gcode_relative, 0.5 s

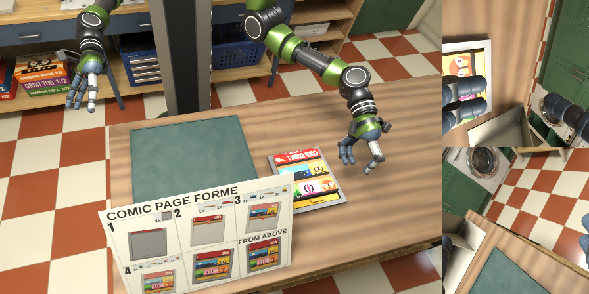R 472 -212 217, 81 -18 -56, -51 -69 -51, 126, tips 0 -75 146, 12 74 147, -12 74 147. L 598 557 152, 62 2 -78, 76 22 61, 52, tips 0 35 132, 12 -34 134, -12 -34 133. Base. Camera 981 164 794, -56 2 -83, -3 100 4

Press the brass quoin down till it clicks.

M2
